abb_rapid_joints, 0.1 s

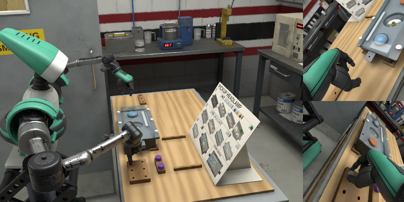R joints 88 78 -80 117 117 -66 -56, 411 -214 46, 2 1 -100, 4 100 1, 3, tips 15 33 124, 16 59 126, 6 44 70, -10 40 62, -21 39 56. L joints 76 94 -53 122 98 -63 0, 449 318 136, 1 0 -100, -87 49 -1, 22, tips 15 -21 124, 15 -73 125, 6 -43 74, -10 -40 66, -21 -39 59. Torso joints 209. Base. Camera 348 -1269 773, 14 91 -40, 99 -17 -3
T_ROB_R: MoveAbsJ [87.7,78.4,-79.6,117.2,117.0,-66.0,-55.9], vmax, fine, tool0;
T_ROB_R: g_MoveTo 3.3;
T_ROB_R: Set_thumb [15.2,33.1,124.4];
T_ROB_R: Set_index [15.9,58.6,125.5];
T_ROB_R: Set_middle [6.4,44.1,70.4];
T_ROB_R: Set_ring [-9.6,39.9,61.8];
T_ROB_R: Set_little [-20.7,39.1,56.1];
T_ROB_L: MoveAbsJ [75.5,94.0,-53.1,121.8,98.4,-62.5,-0.4], vmax, fine, tool0;
T_ROB_L: g_MoveTo 21.8;
T_ROB_L: Set_thumb [15.0,-21.1,123.9];
T_ROB_L: Set_index [15.4,-72.7,124.9];
T_ROB_L: Set_middle [5.7,-43.1,73.8];
T_ROB_L: Set_ring [-9.7,-39.9,65.6];
T_ROB_L: Set_little [-21.2,-39.0,59.4];
Set_torso [209.1];
Set_base [0.0,0.0,0.0];

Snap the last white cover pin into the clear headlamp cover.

T_ROB_R: g_MoveTo 0.0;
T_ROB_R: Set_thumb [16.1,43.4,121.6];
T_ROB_R: Set_index [17.8,50.2,122.8];
T_ROB_R: Set_middle [6.4,44.1,67.4];
T_ROB_R: Set_ring [-9.6,39.9,58.8];
T_ROB_R: Set_little [-19.9,39.1,54.2];
T_ROB_L: g_MoveTo 22.0;
T_ROB_L: Set_thumb [15.1,-20.8,123.9];
T_ROB_L: Set_index [15.3,-72.8,124.9];
T_ROB_L: Set_middle [5.7,-43.2,73.9];
T_ROB_L: Set_ring [-9.8,-40.0,65.5];
T_ROB_L: Set_little [-20.9,-39.0,59.5];
Set_base [0.1,0.0,0.0];
